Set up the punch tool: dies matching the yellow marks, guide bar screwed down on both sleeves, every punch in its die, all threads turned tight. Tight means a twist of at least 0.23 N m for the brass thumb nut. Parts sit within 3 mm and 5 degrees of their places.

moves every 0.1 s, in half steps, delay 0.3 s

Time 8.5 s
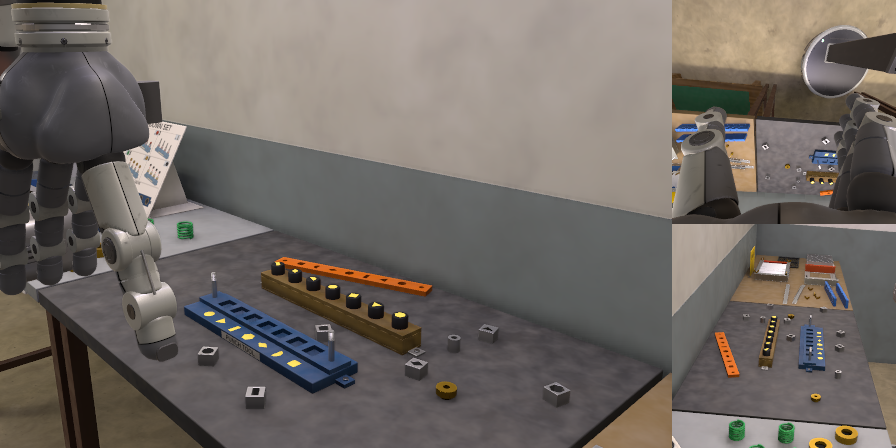C516 R457543361500600500430500571153t500408676i530590678m500590678r470590678e414434441

hold
Ri500503499r500503499
Ri500513494r500513494
Ri500520490r500520490
Ri500528482r500528482
Ri500522485r500522485
Ri500515489r500515489
Ri500508494r500508494
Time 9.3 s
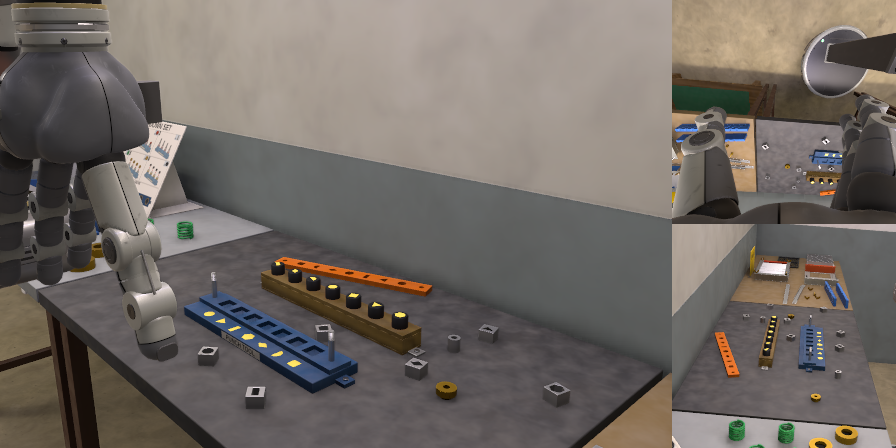C516 R457543361500600500430500571153t500408676i530609669m500590678r470609669e414434441

hold
Rt500501500m500499500
R499500502t500509500m500491500
R500500504500498500500t500512500m500488500
R503502512500492500500t500511500m500489500
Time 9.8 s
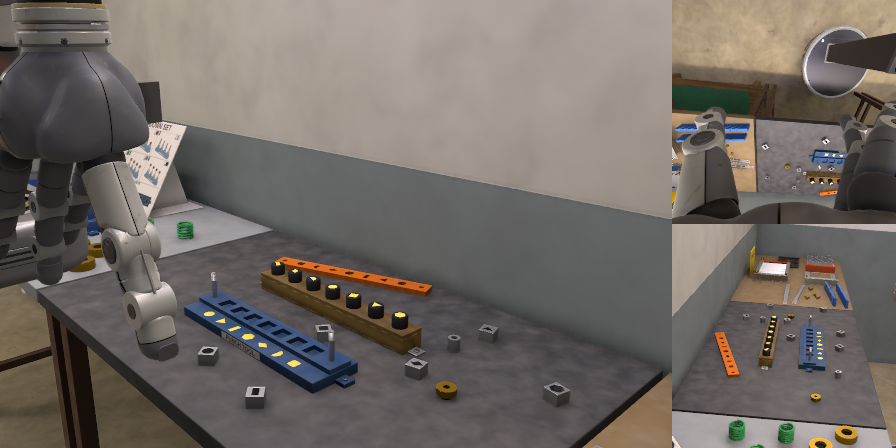C516 R457543361500600500430500571153t500407676i530624658m500590678r470624658e414434441

R505506524500484500500t500509499m500490499
R508508536500476500500t500508499m500489499
R509510548500468500500t500507500m500489500
R511512555500464500500t500507500m500488500
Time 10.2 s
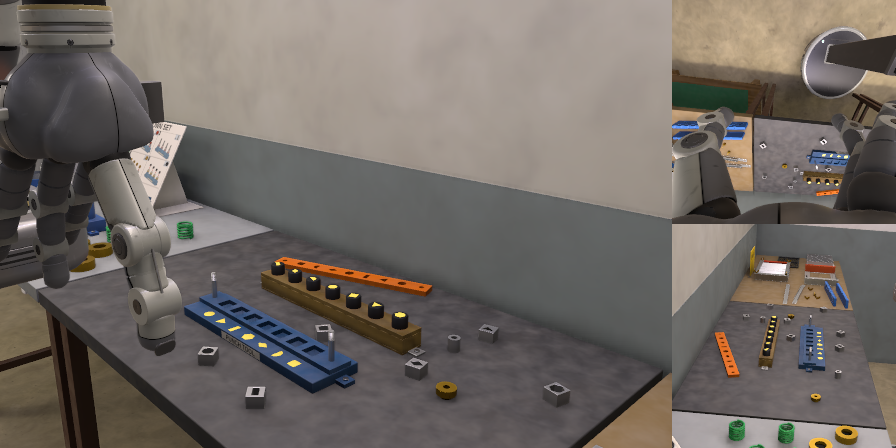C516 R458544364500600500425500566133t500420676i530624658m500576679r470624658e413433442

R511512555500462500500t500507500m500488500
R511512555500462500500t500507500m500488500
R511514555500464500500t500508500m500488500
R510514557502464501500t500508500m500488500
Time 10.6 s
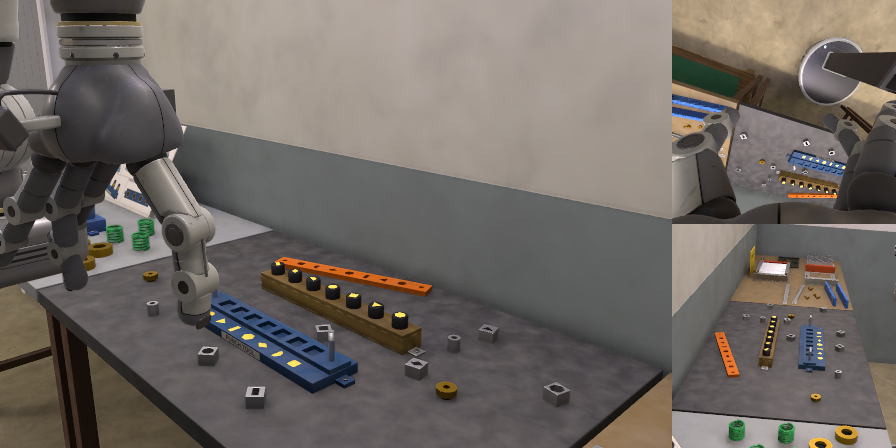C516 R460546376500600500410500544111t500428676i530624658m500562678r470624658e407432445

R510514557502462501500t500509500m500488500
R511514555500462500500t500510500m500488500
R509514554500464500500t500510500m500488500
R508516556502464501500t500510500m500488500
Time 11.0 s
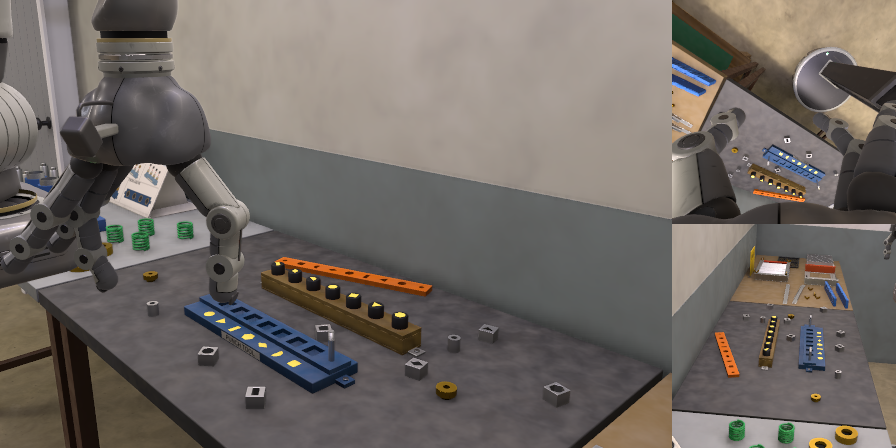C516 R463550389500600500401500512086t500438676i530624658m500546678r470624658e401430447

R508516556500462500500t500509500m500495500
R508516556500462500500t500511500m500495500
R506516555503464499500t500511500m500496500
R508516556503464499500t500512500
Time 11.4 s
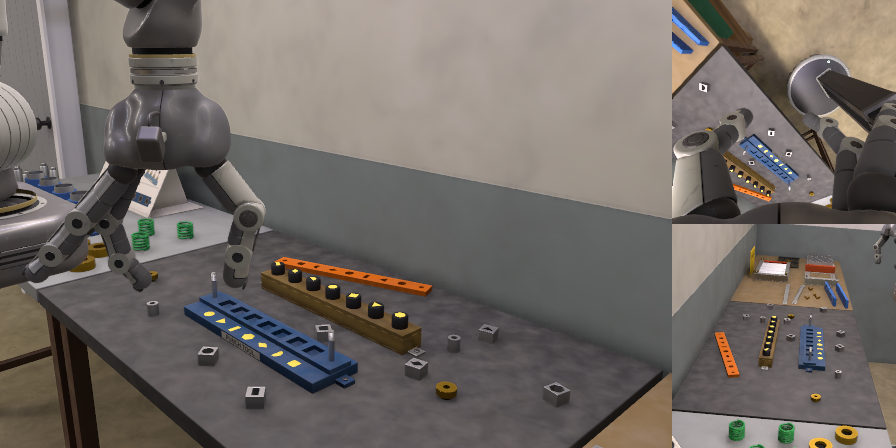C516 R465553402500600499401500484064t500448676i530624658m500535678r470624658e397430449

R507518553500462500500t500512500m500498500
R506518555500462500500t500504499m500494499
R506518555500464500500t500512497i500498502m500480494r500498502
R504520554500464500500t500503499i500501499m500498499r500501499
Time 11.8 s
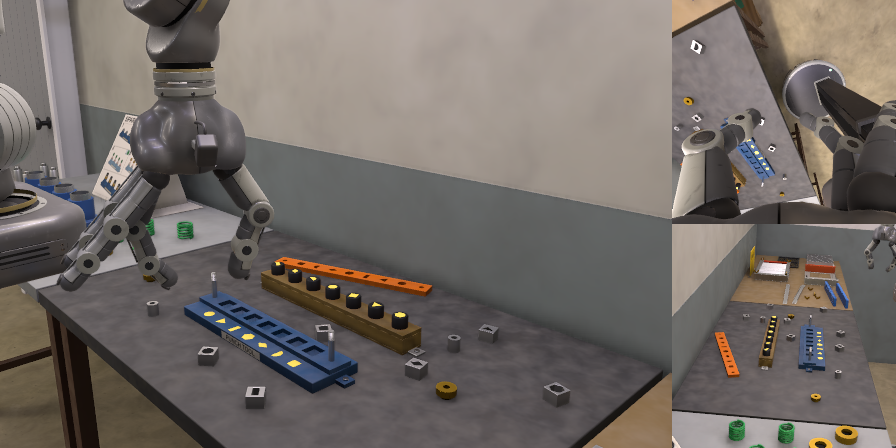C516 R466557413500600500409500459049t500459676i530624658m500532678r470624658e396429450

R504520554500462500500t500511498i500499501m500491497r500499501
R503520556502462501500t500500501i500502498m500512503r500502498
R504520554503464499500
R502520554503464499500
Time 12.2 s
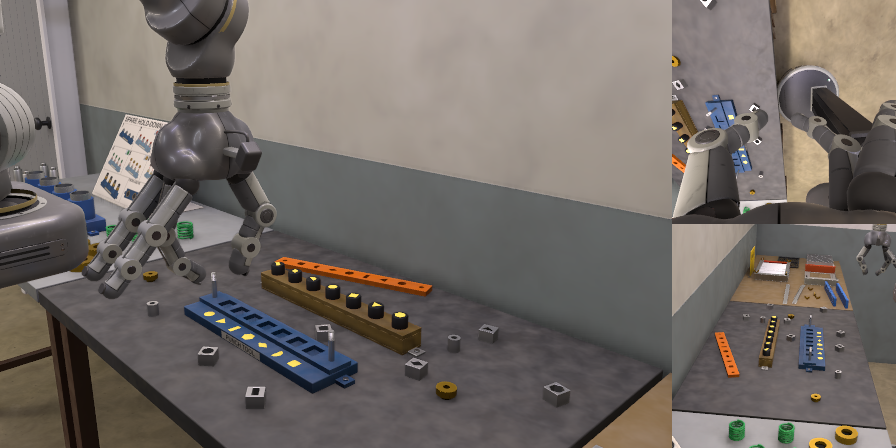C516 R467561426500600499427499432031t500468675i530623659m500522675r470623659e395429452

R502522554500462500500i500503497r500503497
R502522554500462500500
R501524553500464500500
R499524552501464498500
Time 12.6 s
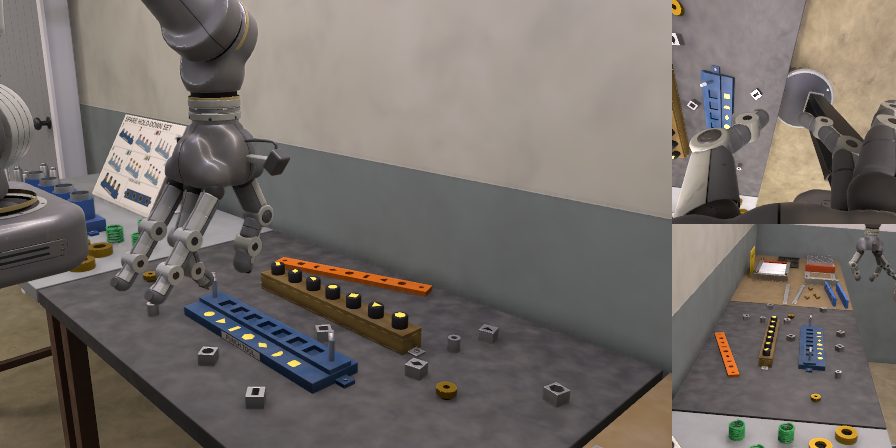C516 R468566437500600500446500416041t500467676i530622659m500531678r470622659e397429453

R499524552503462499500
R499524552502462501500
R499526552500464500500
R497528551500464500500
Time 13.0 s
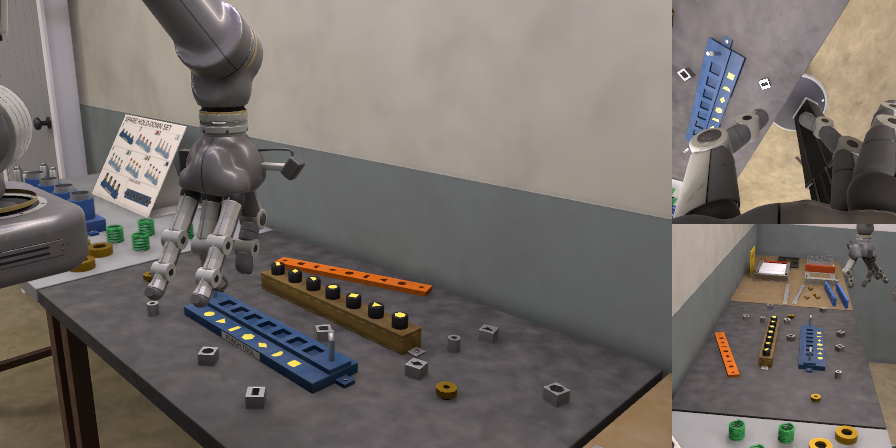C516 R468571449500600500472500404042t500466676i530622659m500531678r470622659e401430455

R495528550502464501500
R495528550503462499500
R493530550501462498500
R491530549500464500500
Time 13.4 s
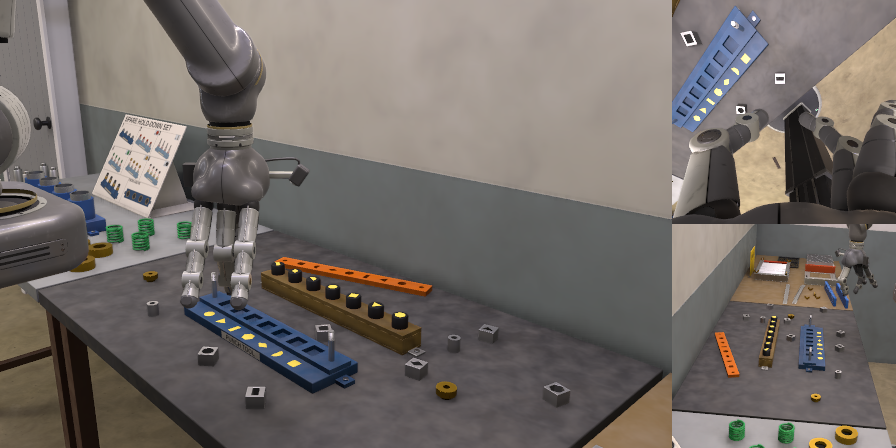C516 R467577460499600500501500400042t500466676i530622659m500531678r470622659e406431459

R490530548500464500500
R490532546503462499500
R489534545503462499500
R488534543500464500500
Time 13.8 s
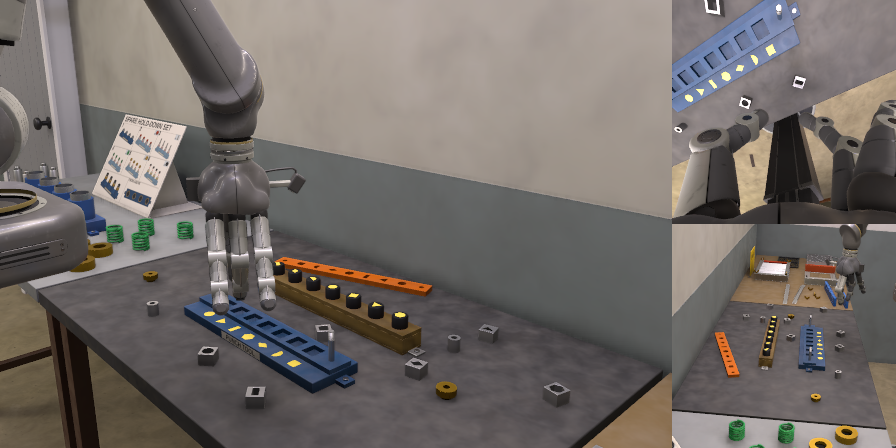C516 R466584471500600499529499404042t500466676i530622659m500531678r470622659e412433463

R486534542500464500500
R486532536502468501500
R488526527502476501500
R492516518501484498500
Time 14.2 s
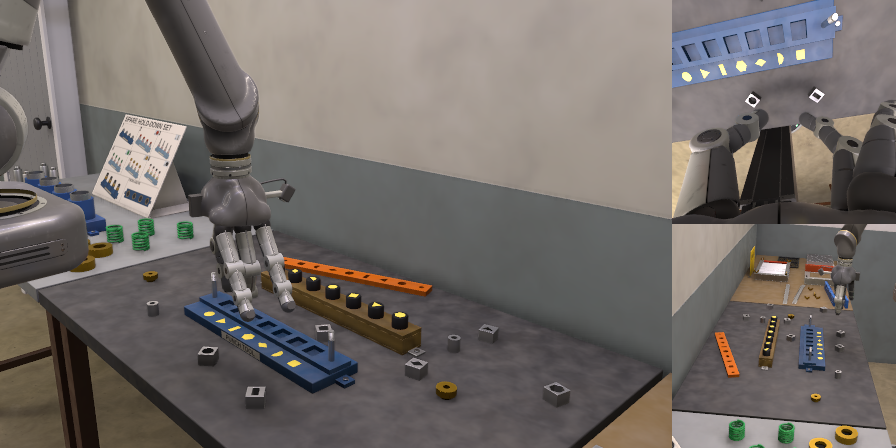C516 R463592481500600499556500417042t500466676i530622659m500531678r470622659e418435468

R495508511501490498500
hold
hold
hold
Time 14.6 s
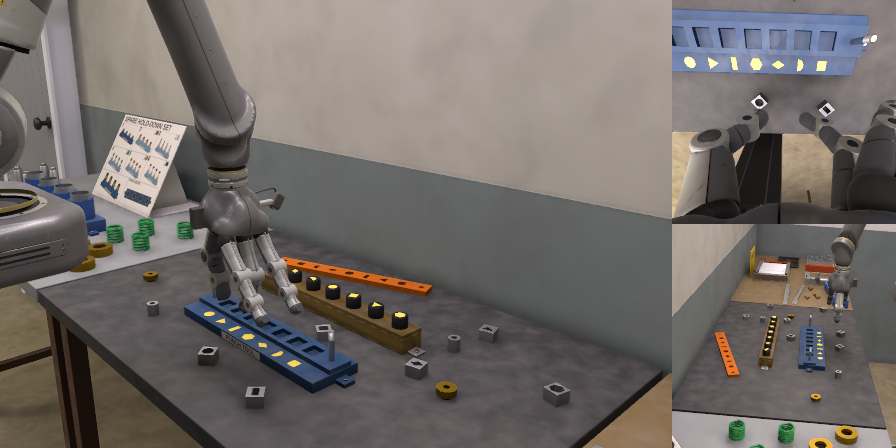C516 R461596485500600500567500426042t500466676i530622659m500531678r470622659e422437471

R500500500
hold
hold
R500494500
R502490496500504500500
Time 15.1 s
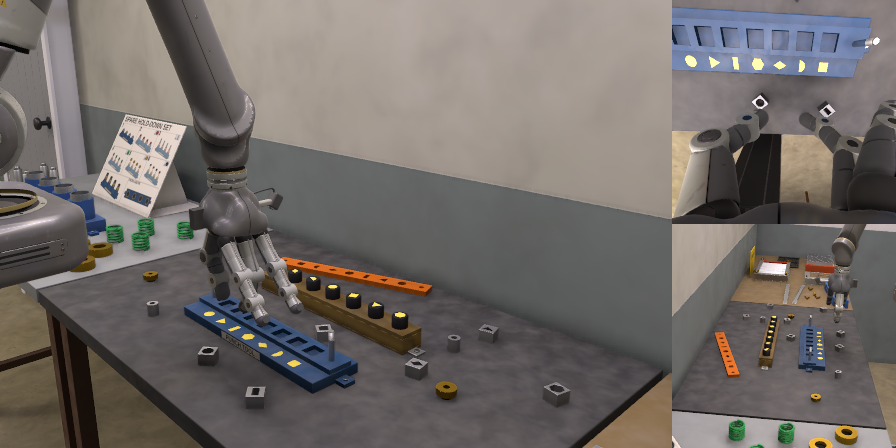C516 R461596485500600500567500426042t500466676i530622659m500531678r470622659e422437471

R507496484500514500500
R512506468499524502500
R517518457499530502500
R521528452500534500500
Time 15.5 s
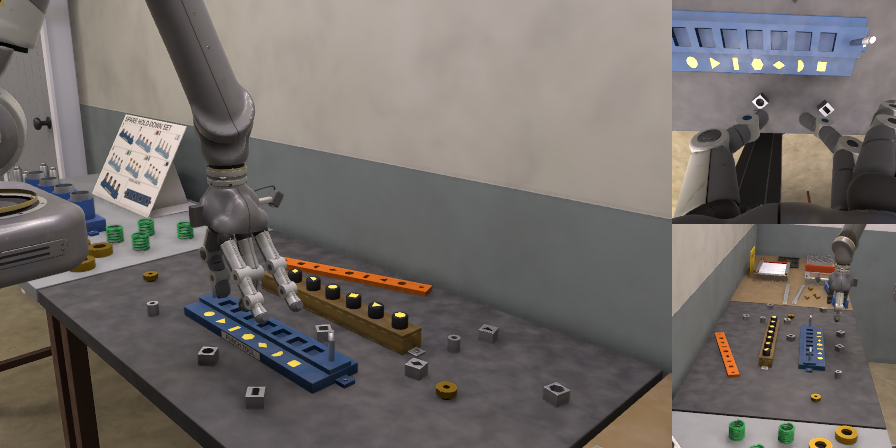C516 R462595484500600500563500423042t500466676i530622659m500531678r470622659e421437470

R520532450500538500500
R519532452500538500500e545520483
R521534452501538498500
R518536453498538499500
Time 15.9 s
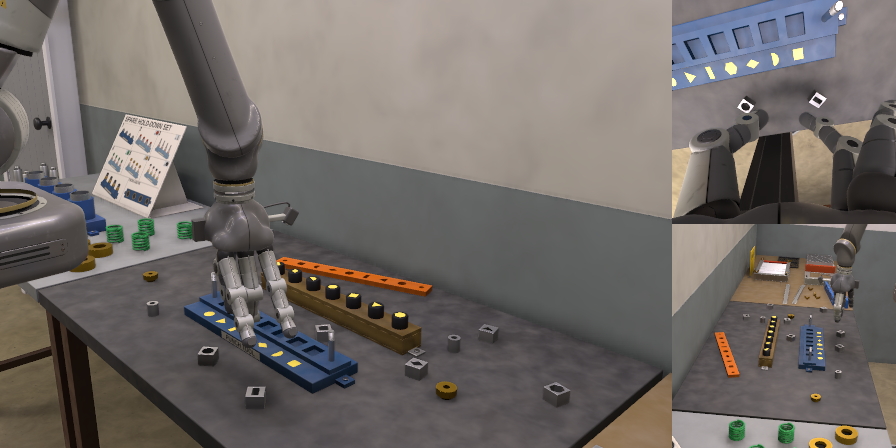C516 R466600474499600500541500409042t500466676i530622659m500531678r470622659e429440468

R518538455498536499500
R518538460500534500500
R511532470500526500500
R505526483499516497500
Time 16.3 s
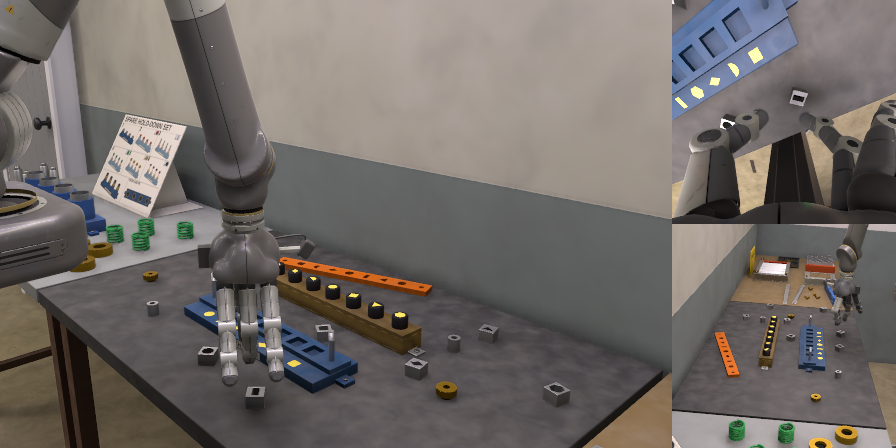C516 R470608464499600500513500401042t500466676i530622659m500531678r470622659e439445464

R502516495
hold
R500502500500500500500
hold
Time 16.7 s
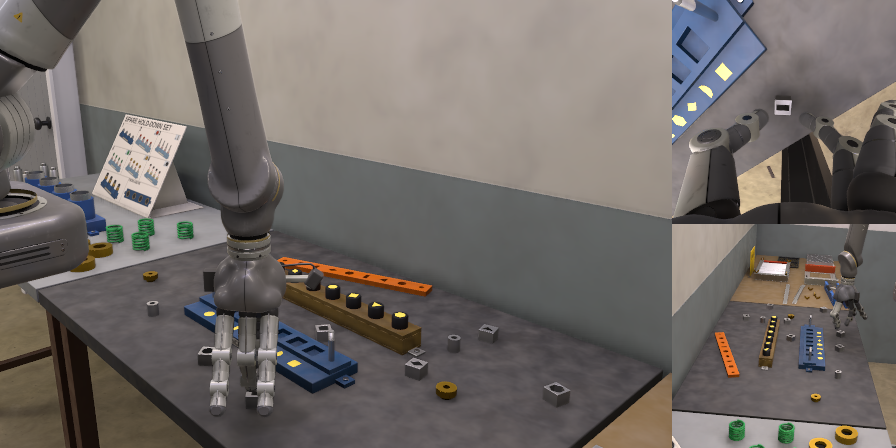C516 R472614459500600500500500400042t500466676i530622659m500531678r470622659e446450462

hold
hold
R500504500
R499512502
R501526503500498500500
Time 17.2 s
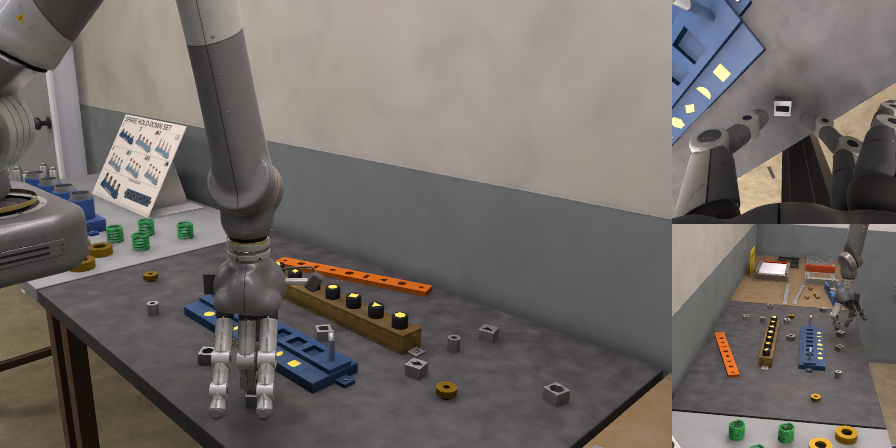C516 R472615459500600500499500400042t500466676i530622659m500531678r470622659e446450462

R501534503
R499532502
R497526501t500504500i500502498m500496500r500502498
R500516500t500512500m500489500
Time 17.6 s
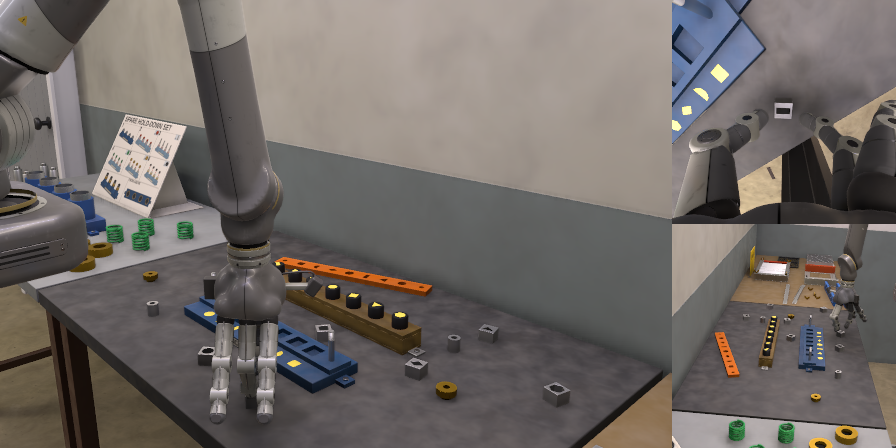C516 R472619459500600500500500400042t500466676i530622659m500531678r470622659e451454461

R500508500m500489500
Rt500503499m500495499
R500500500t500501500m500499500
Rt500504499i500502498m500492498r500502498
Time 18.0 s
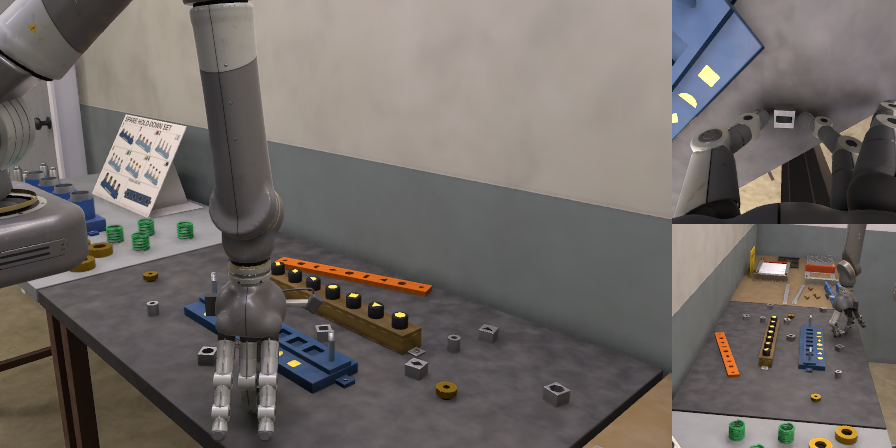C516 R472624460500600500500500400031t500472676i530621660m500526678r470621660e454457461

Rt500510497i500499501m500485495r500499501
R500500500t500514495i500495504m500480492r500495504
Ri500492506r500492506
Rt500513496i500492506m500481493r500492506
Ri500492506r500492506
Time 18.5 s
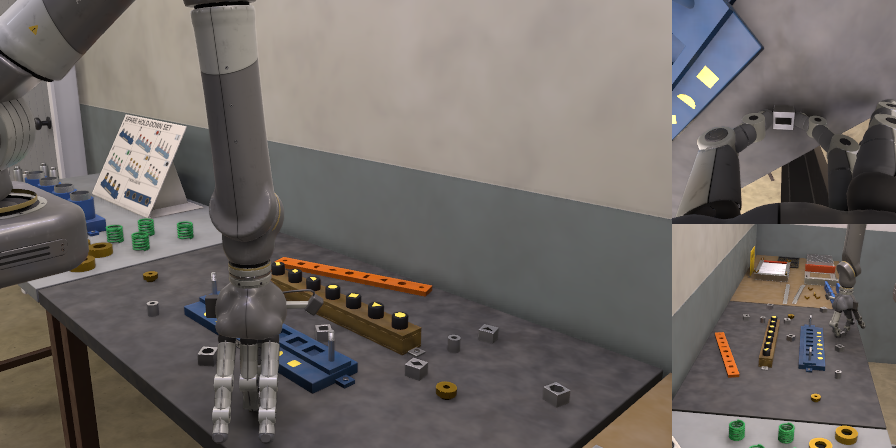C516 R472624460500600500500500400022t500476675i530618663m500521677r470618663e454458461

Ri500492505r500492505
R500496500i500494504r500494504
R499492502i500498501r500497502
R499484513500506500500i500496502r500496502
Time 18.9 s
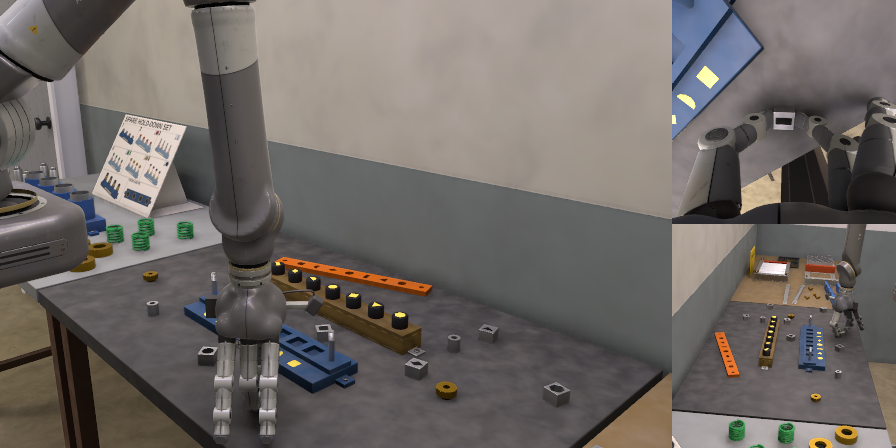C516 R472624460500600500500500400022t500476675i530610669m500521677r470610669e454458461

R496476529500514500500r500497501
R491474555500522500500
R487476578498530499500i500496502r500497502
R486480590497536501500i500496502r500494503
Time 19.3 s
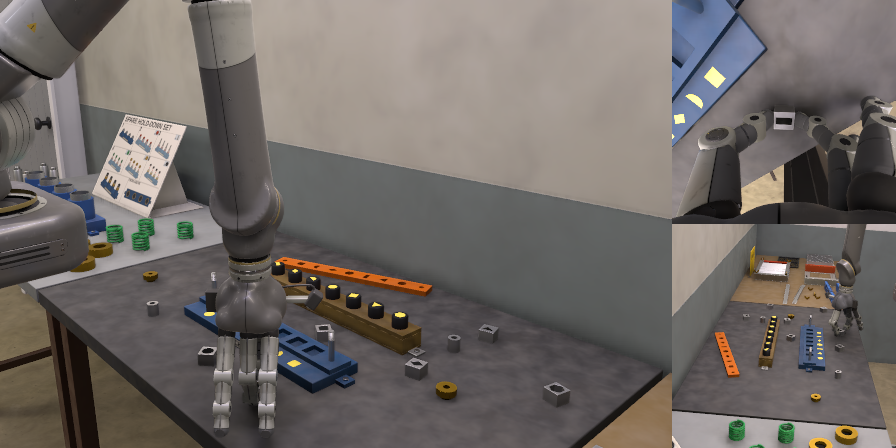C516 R472621463500600500495500400022t500476675i530604672m500521678r470603673e451455464

R486482595499536502500
R486484590500534500500i500496502r500498501
R486486590500536500500r500498501
R487486593500536500500e449500569
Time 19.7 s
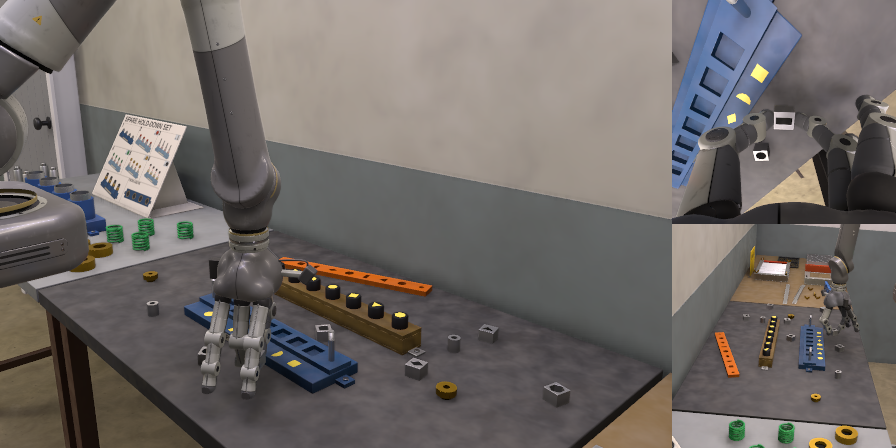C516 R469616481499600499470499405022t500476675i530600674m500521678r470598675e442452482

R487486593500534500500
R486488590500534500500
R487490588500534500500
R489496578500530500500
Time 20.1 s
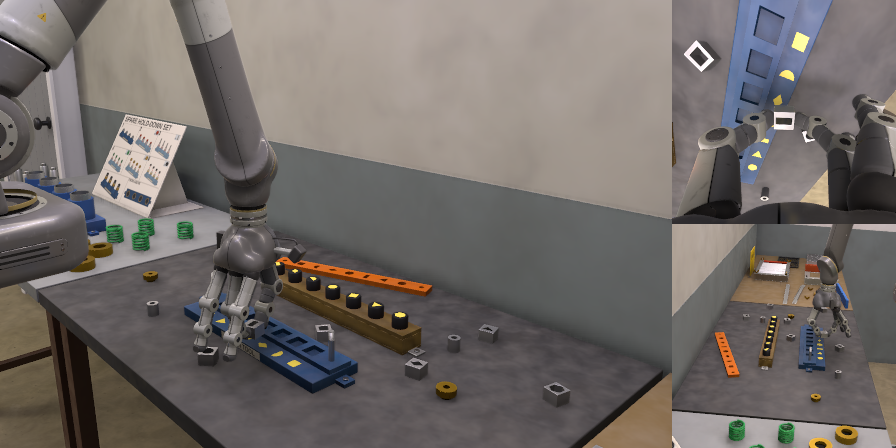C516 R466613502499600499445499416022t500476675i530597676m500521678r470597676e431452498

R492504562502524501500
R495508535502514501500
R499510513
R499510502
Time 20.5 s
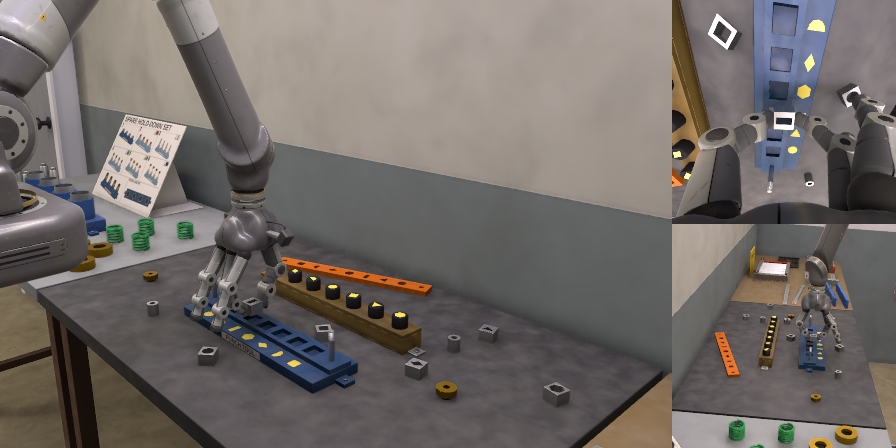C516 R463612519499600499427499431022t500476675i530597676m500521678r470597676e421455511

R501508498
R501504498
R500502500
hold
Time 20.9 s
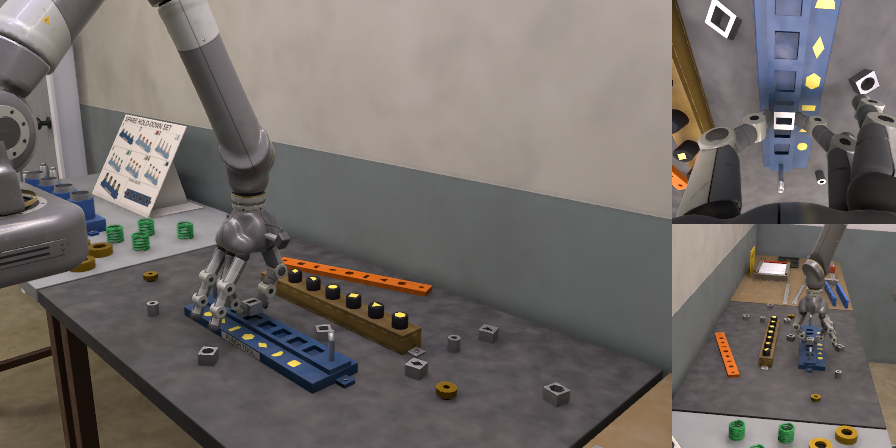C516 R463615520499600500426499433022t500476675i530597676m500521678r470597676e422456512

hold
hold
hold
hold
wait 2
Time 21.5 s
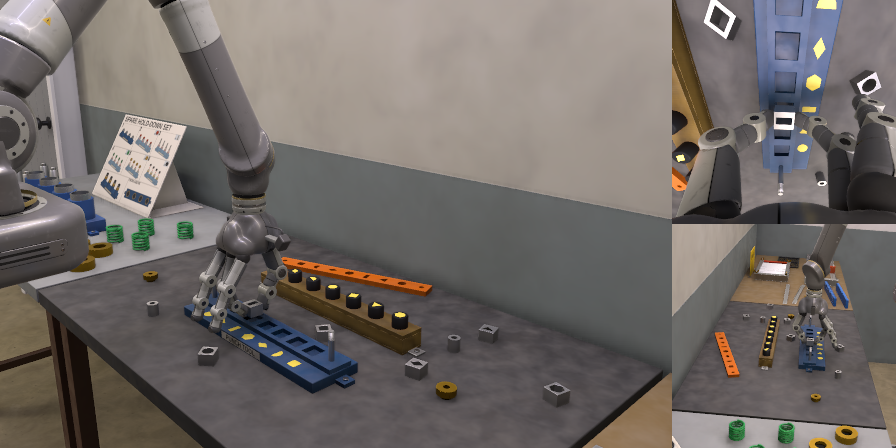C516 R463615520499600500426499433022t500476675i530597676m500521678r470597676e422457512

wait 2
R500500500
R500502500499498502500
R500504500
R500506500
R500508500
R500506500
R500504500
hold
